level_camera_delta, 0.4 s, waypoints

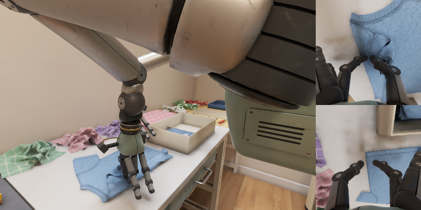R -100 302 782, 7 100 -4, 83 -8 -54, 20, tips 0 -20 145, 23 103 129, 0 18 146, -23 103 129. L -77 325 490, -3 100 1, -60 -3 80, 3, tips 0 11 145, 23 -103 129, 0 -9 147, -23 -96 134. Base. Camera 352, 1 19 98, 100 -5 0

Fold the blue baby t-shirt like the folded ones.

R500500500500500500499t500500500i500499501m500500500r500499501 L499503500500500500501t500499500m500500500r500496496 B500500500
